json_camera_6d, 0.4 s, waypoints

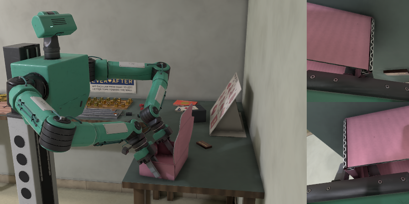R 21 287 1427, 55 84 4, 34 -27 90, 34. L 97 230 1626, 55 83 3, 33 -25 91, 10. Base. Camera 714, -1 -96 -29
{"right": {"position": [0.021, 0.287, 1.427], "rotation": [-0.766, 0.480, 0.427, 0.335, -0.268, 0.903], "gripper": 0.034}, "left": {"position": [0.097, 0.230, 1.626], "rotation": [-0.765, 0.496, 0.411, 0.329, -0.248, 0.911], "gripper": 0.010}, "base": [0.000, 0.000, 0.000]}

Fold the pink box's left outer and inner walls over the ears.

{"right": {"position": [0.012, 0.232, 1.419], "rotation": [-0.852, 0.312, 0.420, 0.308, -0.350, 0.885], "gripper": 0.015}, "left": {"position": [0.097, 0.229, 1.625], "rotation": [-0.747, 0.520, 0.415, 0.332, -0.249, 0.910], "gripper": 0.002}, "base": [0.000, 0.000, 0.000]}
